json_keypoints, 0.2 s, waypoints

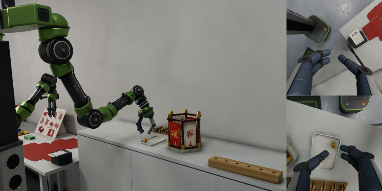R 548 -437 72, 0 8 -100, -3 100 8, 29, tips 0 -23 145, 12 23 146, -12 23 146. L 437 178 160, -9 -2 -100, 87 49 -9, 19, tips 0 19 145, 12 -18 147, -12 -18 146. Base. Camera -868 -1120 509, 89 43 -14, 43 -90 -3
{"right": {"points": [548.6, -446.4, 191.9, 548.9, -461.6, 70.4, 547.3, -413.1, 74.1], "thumb": [0.0, -23.0, 144.6], "index": [11.5, 22.6, 145.9], "middle": [-11.5, 23.1, 145.8]}, "left": {"points": [447.8, 181.1, 279.1, 454.0, 187.7, 157.8, 419.9, 168.6, 161.4], "thumb": [0.0, 18.8, 145.3], "index": [11.5, -17.5, 146.8], "middle": [-11.5, -17.6, 146.3]}, "base": [0.0, 0.0, 0.000]}

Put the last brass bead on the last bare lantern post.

{"right": {"points": [548.6, -446.3, 189.8, 548.3, -446.7, 69.3, 547.7, -426.8, 70.9], "thumb": [0.0, -8.3, 139.3], "index": [11.5, 10.8, 141.9], "middle": [-11.5, 10.4, 141.9]}, "left": {"points": [447.6, 180.9, 279.1, 453.9, 187.6, 157.8, 419.7, 168.3, 161.4], "thumb": [0.0, 18.9, 145.1], "index": [11.5, -17.6, 146.2], "middle": [-11.5, -17.7, 146.3]}, "base": [0.0, -0.1, 0.000]}
